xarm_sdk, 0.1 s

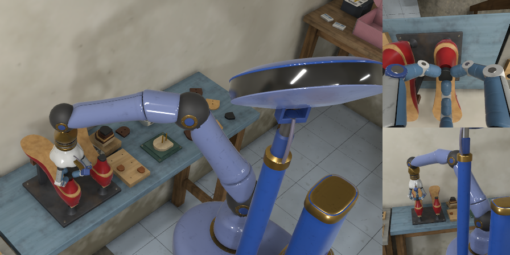R 477 302 177, 6 -5 -100, 56 83 -1, 18, tips 0 -18 132, 14 8 132, -15 8 132. Base. Camera -392 917 1373, 44 -59 -68, -73 -67 12
arm.set_servo_cartesian([476.7, 301.8, 177.0, -179.4, 4.5, 145.9])
arm.set_gripper_position(108)
arm.move_thumb(0.0, -18.0, 131.5)
arm.move_index(14.1, 8.1, 132.4)
arm.move_middle(-14.5, 8.5, 131.6)
base.move(0.0, 0.0, 0.0)

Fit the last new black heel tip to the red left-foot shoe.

arm.set_servo_cartesian([476.7, 301.9, 167.4, -179.4, 4.4, 145.9])
arm.set_gripper_position(19)
arm.move_thumb(0.0, -1.2, 118.8)
arm.move_index(-9.9, -6.0, 109.4)
arm.move_middle(8.6, -4.7, 110.7)
base.move(0.0, 0.1, 0.0)
